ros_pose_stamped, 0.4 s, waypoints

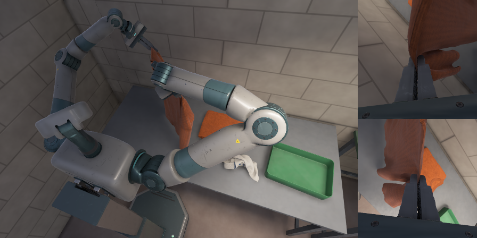R 429 -214 702, 49 3 -87, 63 -71 33, 3. L 707 40 702, 31 -48 -82, -64 53 -56, 3. Base. Camera -109 -467 1342, 51 27 -81, 34 -94 -10
right_pose: {position: {x: 0.4291, y: -0.2140, z: 0.7020}, orientation: {x: 0.892, y: 0.374, z: 0.241, w: 0.082}}
right_gripper: {position: 0.0026}
left_pose: {position: {x: 0.7075, y: 0.0401, z: 0.7022}, orientation: {x: -0.380, y: 0.875, z: -0.297, w: 0.049}}
left_gripper: {position: 0.0029}
base: {forward: 0.0000, left: 0.0000, turn_left: 0.000}

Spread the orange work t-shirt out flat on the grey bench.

right_pose: {position: {x: 0.4052, y: -0.2043, z: 0.6917}, orientation: {x: 0.935, y: 0.262, z: 0.213, w: 0.111}}
right_gripper: {position: 0.0000}
left_pose: {position: {x: 0.7365, y: -0.0258, z: 0.6914}, orientation: {x: -0.292, y: 0.907, z: -0.296, w: 0.071}}
left_gripper: {position: 0.0000}
base: {forward: -0.0002, left: 0.0000, turn_left: 0.000}
